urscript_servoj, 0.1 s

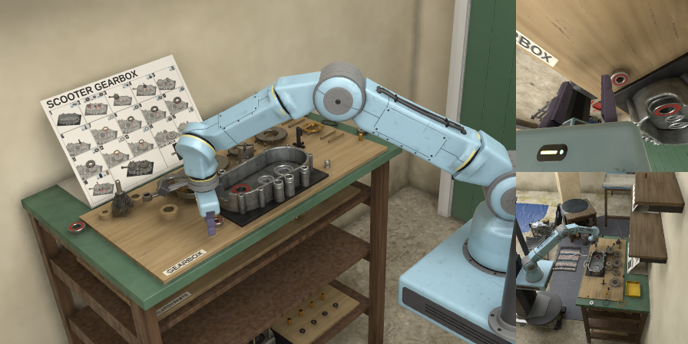R joints -37 54 1 64 -21 72 138, 580 400 53, 1 1 -100, 87 -50 0, 45. Torso joints 465. Camera -407 1078 847, 66 -56 -50, -68 -73 -8
servoj([-0.6477, 0.9415, 0.0182, 1.1228, -0.3658, 1.2549, 2.4138])
rq_move(95)
set_torso([0.465])

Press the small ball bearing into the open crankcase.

servoj([-0.6330, 0.9407, 0.0185, 1.1246, -0.3642, 1.2529, 2.3993])
